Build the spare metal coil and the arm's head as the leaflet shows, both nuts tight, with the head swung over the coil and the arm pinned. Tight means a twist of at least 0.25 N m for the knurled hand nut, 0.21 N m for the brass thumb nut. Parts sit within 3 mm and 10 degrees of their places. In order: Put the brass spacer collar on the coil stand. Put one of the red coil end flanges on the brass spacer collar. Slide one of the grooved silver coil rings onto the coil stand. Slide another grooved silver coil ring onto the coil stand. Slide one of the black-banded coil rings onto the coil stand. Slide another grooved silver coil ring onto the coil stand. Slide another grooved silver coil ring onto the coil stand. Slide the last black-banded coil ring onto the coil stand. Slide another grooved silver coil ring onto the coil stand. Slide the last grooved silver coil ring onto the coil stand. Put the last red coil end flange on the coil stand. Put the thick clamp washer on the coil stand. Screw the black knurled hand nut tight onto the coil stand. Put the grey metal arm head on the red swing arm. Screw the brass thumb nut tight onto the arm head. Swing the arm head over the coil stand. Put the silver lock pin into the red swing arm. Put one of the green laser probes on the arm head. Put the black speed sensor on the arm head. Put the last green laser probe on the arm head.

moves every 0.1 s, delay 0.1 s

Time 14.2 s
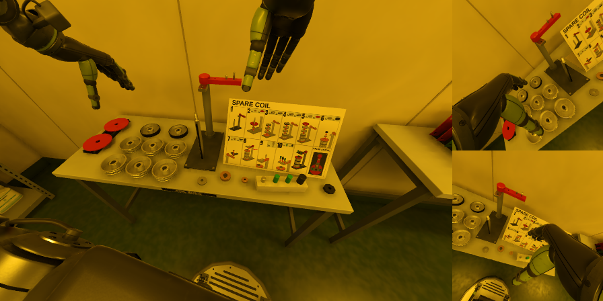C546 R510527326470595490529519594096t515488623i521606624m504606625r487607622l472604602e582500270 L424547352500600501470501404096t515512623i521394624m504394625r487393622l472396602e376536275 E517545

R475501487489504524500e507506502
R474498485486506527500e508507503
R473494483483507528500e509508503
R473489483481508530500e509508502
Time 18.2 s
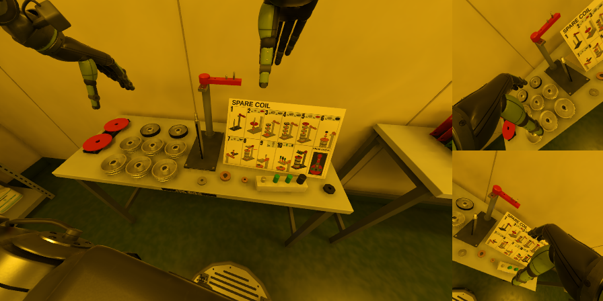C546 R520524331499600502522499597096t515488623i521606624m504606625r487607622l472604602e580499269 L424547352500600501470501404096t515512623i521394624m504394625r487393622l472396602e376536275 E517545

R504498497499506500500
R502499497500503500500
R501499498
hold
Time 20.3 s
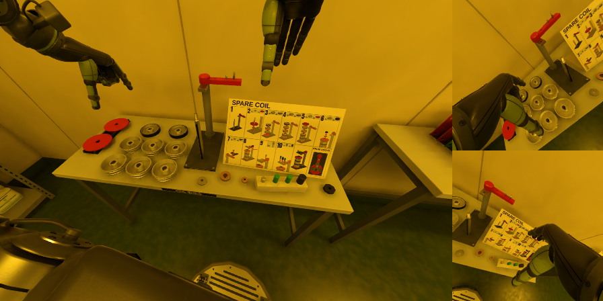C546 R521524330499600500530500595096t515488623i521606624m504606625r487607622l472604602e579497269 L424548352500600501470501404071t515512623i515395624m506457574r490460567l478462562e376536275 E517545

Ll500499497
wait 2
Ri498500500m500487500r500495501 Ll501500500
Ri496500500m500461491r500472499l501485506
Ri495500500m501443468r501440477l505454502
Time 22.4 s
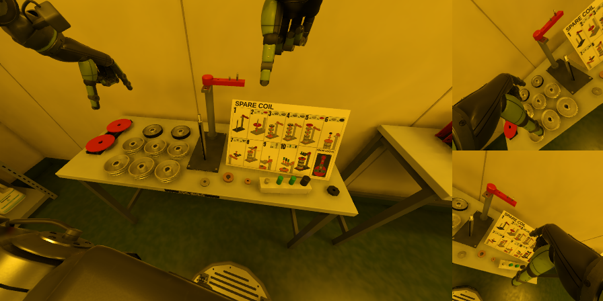C545 R521523330499600501530500595072t515488623i516606624m506543574r490540566l479539560e576497270 L423547352500600501470501404071t515512623i515395624m506457574r490460566l479461560e374536276 E517545

B508537508
B509542509
B511547510
B512551511
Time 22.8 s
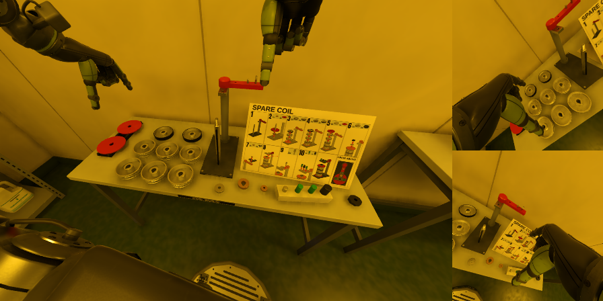C545 R521523330499600501530500595072t515488623i516606624m506543574r490540566l479539560e575497271 L423547352500600501470501404071t515512623i515395624m506457574r490460566l479461560e373536277 E517545

L500499500 B512554512
B512556512
B512558512
B513558512
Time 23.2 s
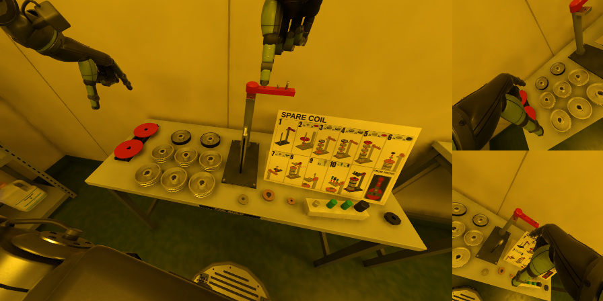C546 R521524330499600500530500595072t515488623i516606624m506543574r490540566l479539560e575497271 L423548352500600501470501404071t515512623i515395624m506457574r490460566l479461560e373536276 E517545

B513558513
B513558513
B512557512
B512554511
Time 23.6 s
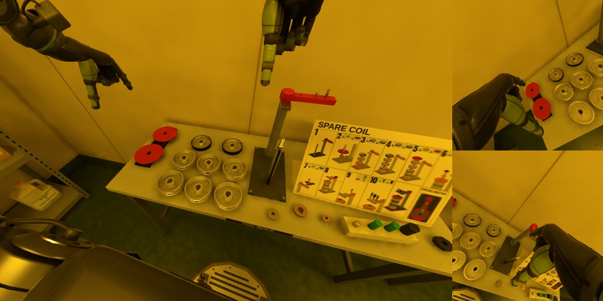C546 R521524330499600500530500595072t515488623i516606624m506543574r490540566l479539560e576497270 L424547352500600501470501404071t515512623i515395624m506457574r490460566l479461560e373536276 E517545

B511550511
B510546510
B509542509
B509537508
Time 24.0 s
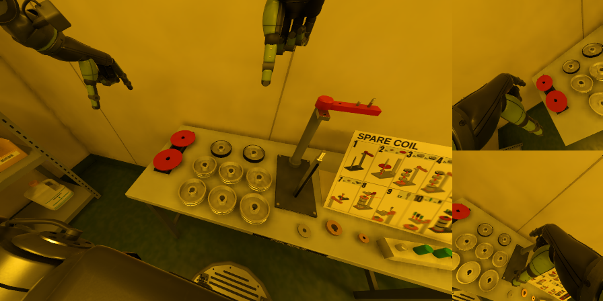C546 R521524330499600500530500595072t515488623i516606624m506543574r490540566l479539560e578497269 L424548352500600501470501404071t515512623i515395624m506457574r490460566l479461560e375535276 E517545

B507531507
B506525506
B504519504
B503512502
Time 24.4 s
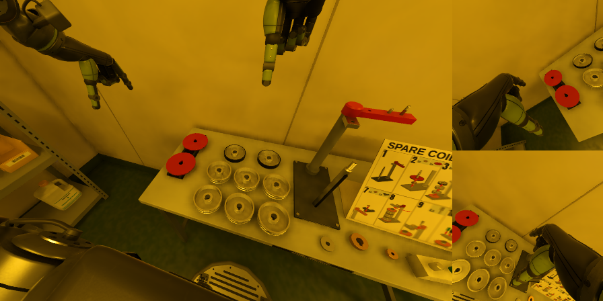C546 R522524330500600500530500595072t515488623i516606624m506543574r490540566l479539560e580497268 L424548352500600500470501404071t515512623i515395624m506457574r490460566l479461560e377535275 E517545

B501505501
hold
hold
hold
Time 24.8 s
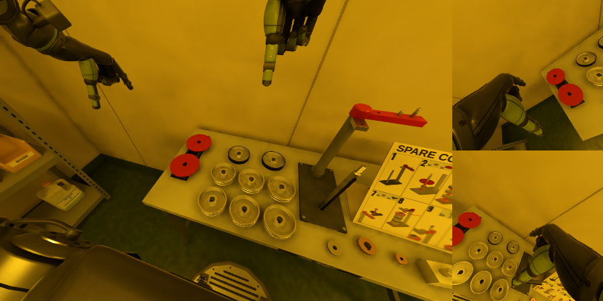C546 R522523329499600500530500595072t515488623i516606624m506543574r490540566l479539560e580497268 L424547351500600501470501404071t515512623i515395624m506457574r490460566l479461560e377535275 E517545

hold
hold
R501499499
hold
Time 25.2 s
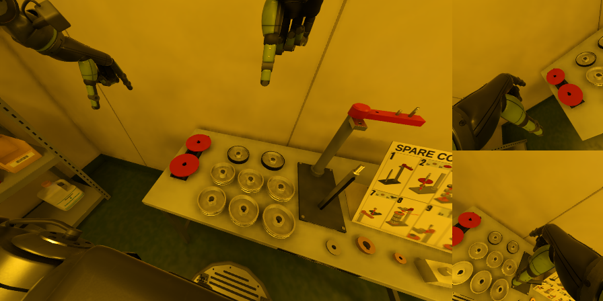C546 R521524330499600500530500595072t515488623i516606624m506543574r490540566l479539560e579497268 L424548352500600501470501404071t515512623i515395624m506457574r490460566l479461560e376536275 E517545

hold
hold
hold
hold
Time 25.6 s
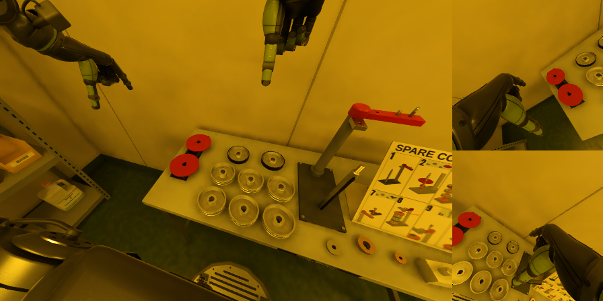C546 R521523330499600500530500595072t515488623i516606624m506543574r490540566l479539560e579497269 L424547352500600501470501404071t515512623i515395624m506457574r490460566l479461560e376536275 E517545

hold
hold
hold
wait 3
R514505498500500501500t500502501i500498501
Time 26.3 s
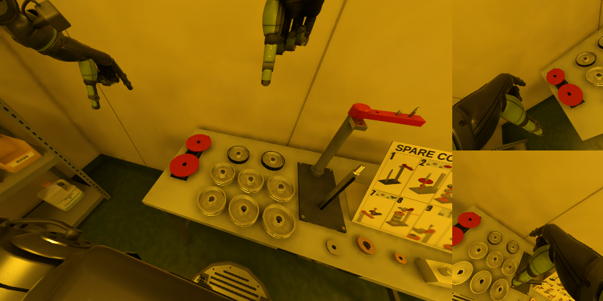C546 R521523330499600500530500595072t515488623i516606624m506543574r490540566l479539560e579497268 L424547352500600501470501404071t515512623i515395624m506457574r490460566l479461560e376536275 E517545

R528511497501501503500t500512501i500489501
R541517495501501504500
R548521493501501504500t500513501i500486501
R549524492502502505500i499494500e546521481
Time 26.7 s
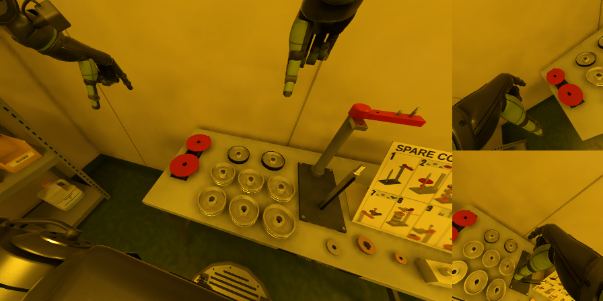C546 R537531328494600502531500595053t515501626i516593625m506543574r490540566l479539560e596504264 L424547352500600501470501404071t515512623i515395624m506457574r490460566l479461560e376536275 E517545

R548525491502502505500t500505498i500494500e544523477
R546527490501501504500t500505500i500489500m500500499r500501499l500500499e542527475
R545528489501501504500t500503500i500498500m500501500r500501500l500499500e539529473
R545529487501502505500l500500501e536531469
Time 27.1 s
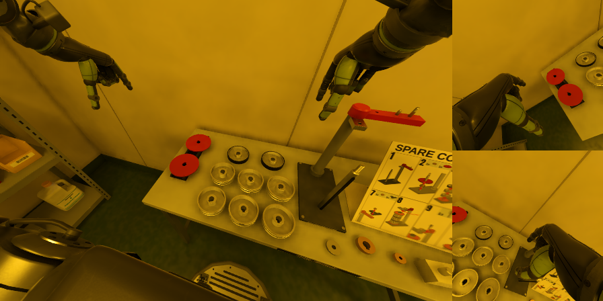C546 R557543324487599505533500594042t515507625i515583626m506543574r490540565l479539559e615516253 L423548352500600501470501404071t515512623i515395624m506457574r490460566l479461560e376536276 E517545

R544530486501502505500r500500501l500500501e533532466
R543532485502501504500e529533463
R541533484502501504500i500501500m500499500
R539534482501501505500
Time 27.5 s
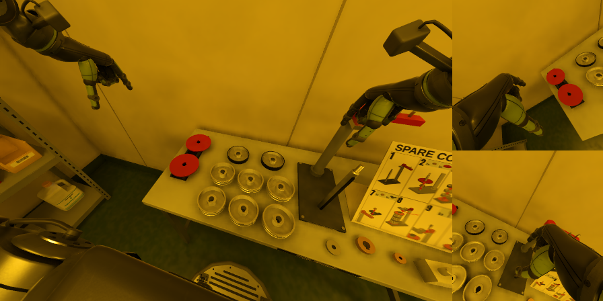C546 R576557318481598508535500594044t515507625i515587625m506544574r490540566l478539560e628531237 L423547352500600501470501404071t515512623i515395624m506457574r490460566l479461560e376536276 E517545

R537535481501502505500
R535536480502502504500
R533537479502501504500
R531538477502501505500
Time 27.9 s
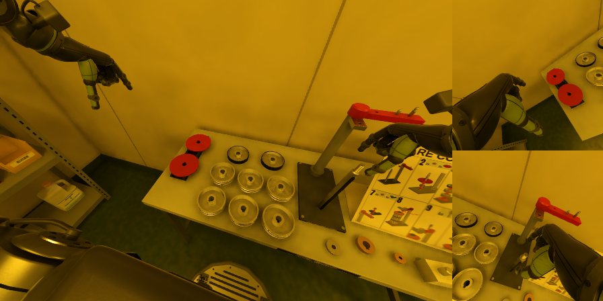C546 R591574310474596511537500593044t515507625i515587625m506543574r490540566l478539560e633545217 L423547352500600501470501404071t515512623i515395624m506457574r490460566l479461560e376536276 E517545

R529539476502502505500
R527540475502502504500
R525541474502501504500
R522541474502501504500
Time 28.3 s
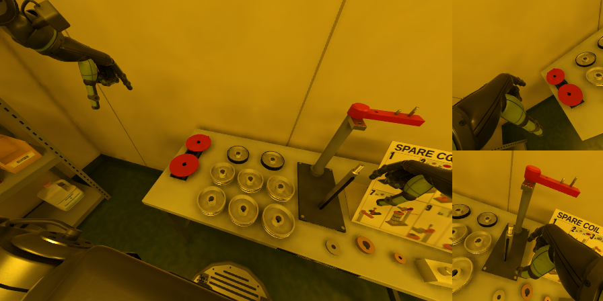C545 R602590301468594514539500592044t515507625i515587625m506543574r490540566l478539560e631552201 L423547352500600501470501404071t515512623i515395624m506457574r490460566l479461560e376536276 E517545

R519542473502502505500e485510462
R517543472502502505500e484510465
R515543471502502504500
R512543474501502504500
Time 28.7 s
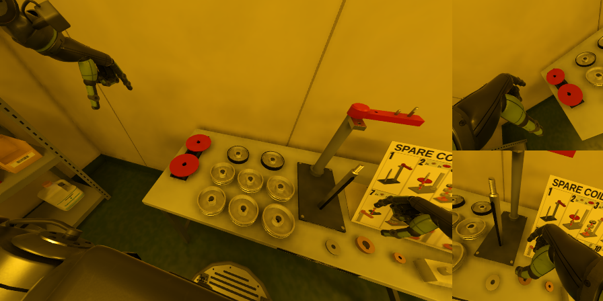C545 R610612287462591518542500591044t515507625i515587625m506543574r490540566l478539560e623558180 L423548352500600501470501404071t515512623i515395624m506457574r490460566l479461560e376537276 E517545

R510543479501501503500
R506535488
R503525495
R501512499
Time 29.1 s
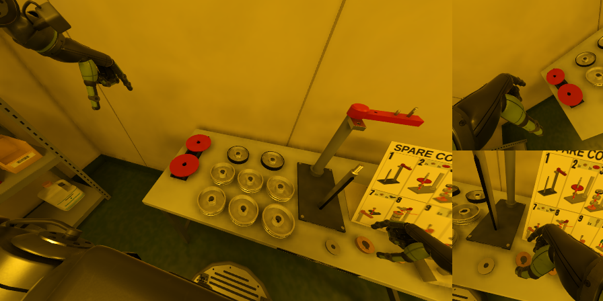C545 R613626281459589519542500591044t515507625i515587625m506543574r490540566l478539560e622557178 L423548352500600501470501404071t515512623i515395624m506457574r490460566l479461560e376537276 E517545

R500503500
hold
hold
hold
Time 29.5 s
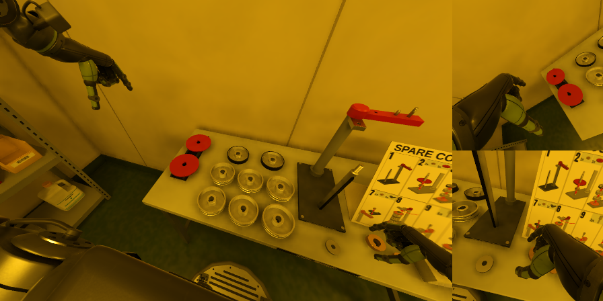C545 R613628281459589519542500591044t515507625i515587625m506543574r490540566l478539560e622557179 L423548352500600501470501404071t515512623i515395624m506457574r490460566l479461560e376537276 E517545

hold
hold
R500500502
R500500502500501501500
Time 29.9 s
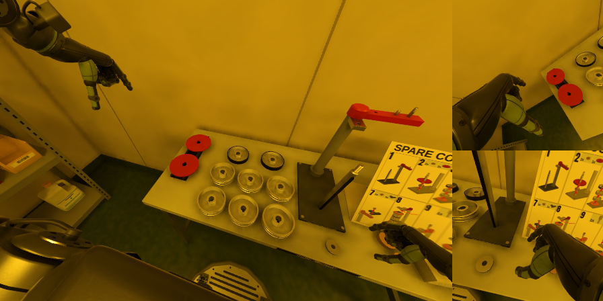C545 R613628281459589519542500591044t515507625i515587625m506543574r490540566l478539560e623557179 L423548352500600501470501404071t515512623i515395624m506457574r490460566l479461560e376536276 E517545

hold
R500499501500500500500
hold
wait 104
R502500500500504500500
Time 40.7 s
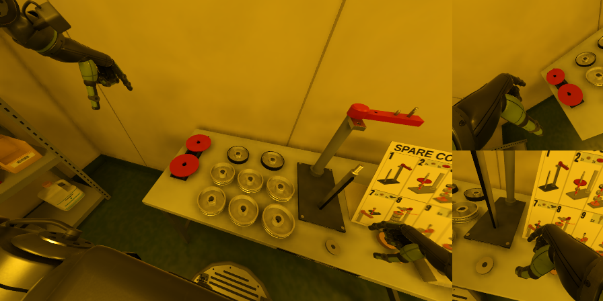C545 R613628281459589519543500590044t515507625i515587625m506543574r490540566l478539560e623557179 L423548352500600501470501404071t515512623i515395624m506457574r490460566l479461560e376536276 E517545

R504500500500509500500
R506500500500513500500e495509493
R507500500499516500500e495511493
R507499501500517500500e497507497
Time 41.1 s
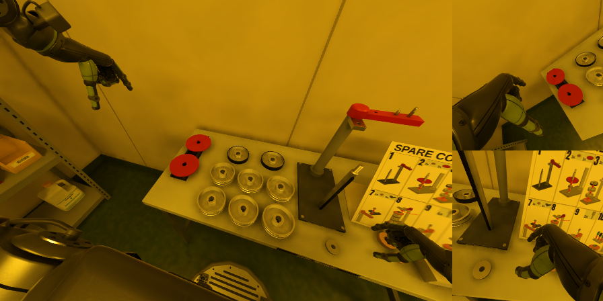C545 R615628281463589525556500583044t515507625i515587625m506543574r490540566l478539560e621560177 L423547352500600501470501404071t515512623i515395624m506457574r490460566l479461560e376536276 E517545

R507500501500517500500e498506497
R507500501500517501500e500503501
R508500501500518500500e502501503
R508500501499518500500e504500506
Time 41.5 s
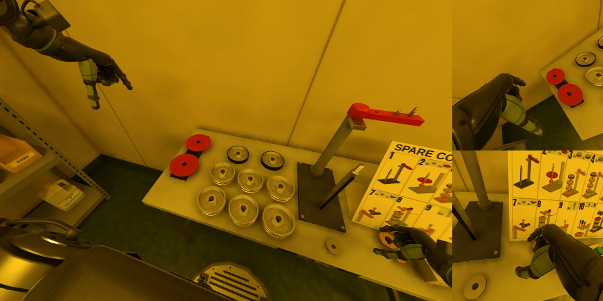C545 R619628282470589534576500566044t515507625i515587625m506543574r490540566l478539560e621561177 L423547352500600501470501404071t515512623i515395624m506457574r490460566l479461560e376536276 E517545

R508500502500517500500e505500508
R507500501500517500500e507496512
R507500501500517500500e509493515
R507500501499517500500e510493518
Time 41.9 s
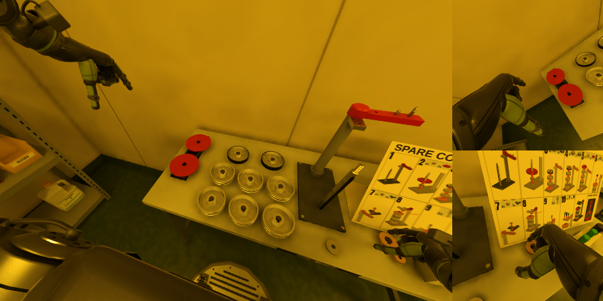C545 R622628282481589541590500543044t515507625i515587625m506543574r490540566l478539560e624559182 L423547352500600501470501404071t515512623i515395624m506457574r490460566l479461560e376536276 E517545

R508500501499518500500e510494520
R508499502500518500500e510495521
R507499502500517500500e510495523
R507500501499517500500e509496524
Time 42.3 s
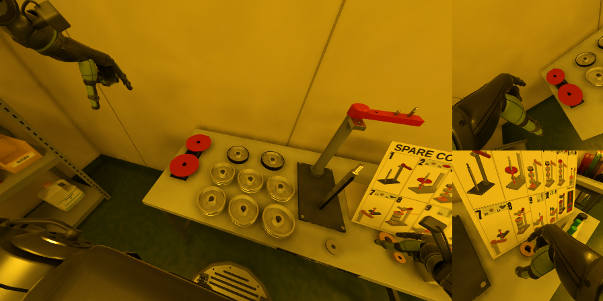C545 R626628283492589545598500518044t515507625i515587625m506543574r490540566l478539560e628557191 L423547352500600501470501404071t515512623i515395624m506457574r490460566l479461560e376536276 E517545

R507500501499517500500
R508500502500517500500
R507501502500517500500
R507500501499517500500
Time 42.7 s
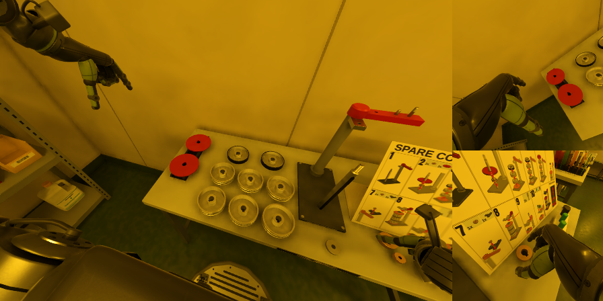C545 R630628284504589546600500491044t515507625i515587625m506543574r490540566l478539560e631556201 L423547352500600501470501404071t515512623i515395624m506457574r490460566l479461560e376536276 E517545

R507500501499516500500
R505500501500512500500
R503500501500507500500
R502499500500504500500
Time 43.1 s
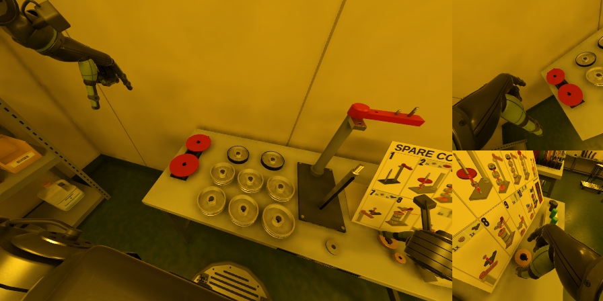C545 R632628284513589544596500472044t515507625i515587625m506543574r490540566l478539560e633555208 L423547352500600501470501404071t515512623i515395624m506457574r490460566l479461560e376536276 E517545

R501499500
hold
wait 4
R500500499
hold
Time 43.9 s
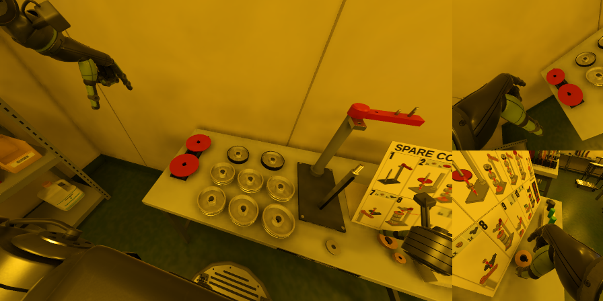C545 R633628284514589543595500469044t515507625i515587625m506543574r490540566l478539560e633555209 L423547352500600501470501404071t515512623i515395624m506457574r490460566l479461560e376536276 E517545

hold
hold
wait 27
R500507500500503500500t500504500i500495500e501505507 Le500500500
R500515500499507500500e500509517
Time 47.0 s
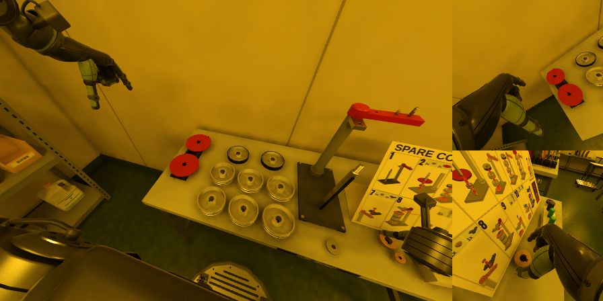C545 R633629284515589543594500467043t515507625i515586625m506543574r490540566l478539560e633556211 L423547352500600501470501404071t515512623i515395624m506457574r490460566l479461560e376536276 E517545

R500520500499510500500 L501499500
R499521501500511500500t500503500i500496500r500500499l501500499
R499517502500509500500t500512499i501487499m500500498r500500497l501500498e499515516
R500512501500507500500t500503500i500496500m500501500r500500499l500500499e498520505
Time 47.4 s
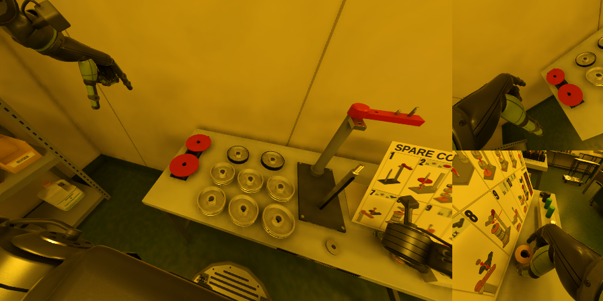C546 R633638284521589540589500454033t515513625i515579625m506543574r490540565l479539559e633561219 L423547352500600501470501404071t515512623i515395624m506457574r490460566l479461560e376536276 E517545

R501507498500504500500t500498500i500504500r500500501e498514500
R500504498t499494500i499508500m500500501l500500501
Rt498493500i499509500r500500501
Ri498509500
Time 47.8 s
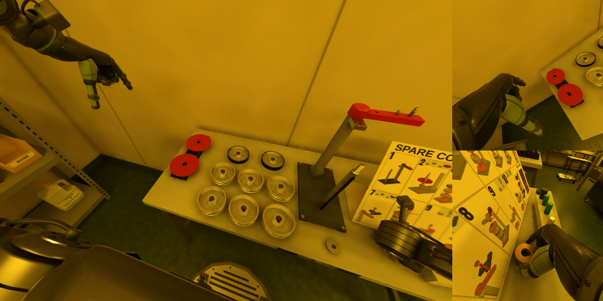C545 R633638284523589540587500450033t517513624i516579625m506544574r490540566l478539559e633564219 L423547352500600501470501404071t515512623i515395624m506457574r490460566l479461560e376536276 E517545

Rt497495500
Ri498507500
hold
Rt497497500
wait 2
Rt496498500i499504501
Ri499503501
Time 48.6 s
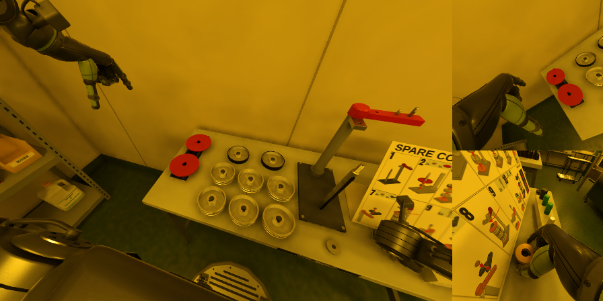C545 R633638284523589540587500450038t516510624i515584625m506543574r490540566l479539560e633564219 L423547352500600501470501404071t515512623i515395624m506457574r490460566l479461560e376536276 E517545

hold
Rt500507500i501494500m500500499r500500499
Rt501518498i502482498m500500497r500500497l500501498
Rt502532494i503468493l501500497
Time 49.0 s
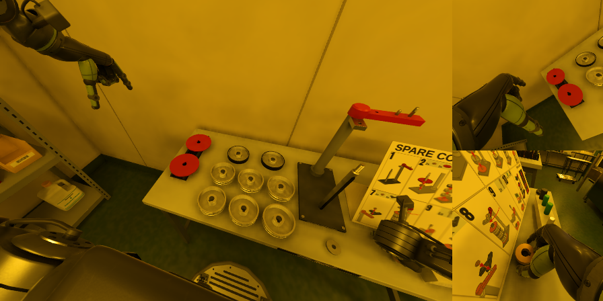C545 R633638284523589540587500450033t516513624i516580626m506543573r490540565l478539559e633564219 L424547352500600501470501404071t515512623i515395624m506457574r490460566l479461560e376536276 E517545

Rt502536491i503465490m500500497r500500497l501500497
Rt501524494i502477493m500500497r500500497l501501497
Rt500518497i501483497m500500497r500500497l501501498
Rt499508499i500492499m500500497r500500497l500500498
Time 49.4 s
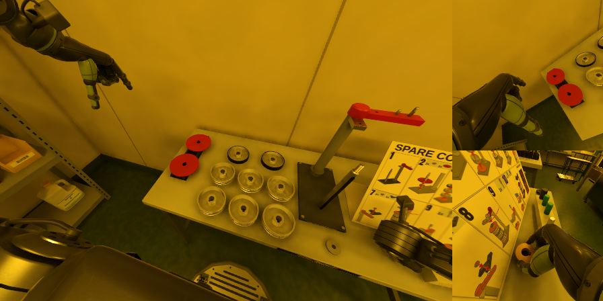C545 R633638284523589540587500450023t517520624i516573625m506544569r490540561l479540555e633564219 L423547352500600501470501404071t515512623i515395624m506457574r490460566l479461560e376536276 E517545

Rt498499500i499501500m500500497r500500497l500500498
hold
Rt499499500i500502500m500500501r500501501l500500501
Rm500500503r500501503l500500503
Rt498500500m500500505r500500504l500499504
